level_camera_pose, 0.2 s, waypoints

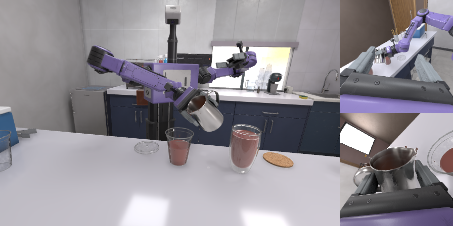R 120 152 541, 49 22 -84, -67 71 -21, 82. L 282 -24 875, -80 7 -59, -52 40 76, 94. Camera 1259, 1 28 96, 100 -3 0
R530538385549522416433571479082 L570494469420507441448540576094

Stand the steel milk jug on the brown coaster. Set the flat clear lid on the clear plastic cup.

R538537390549521415424558471072 L571494469
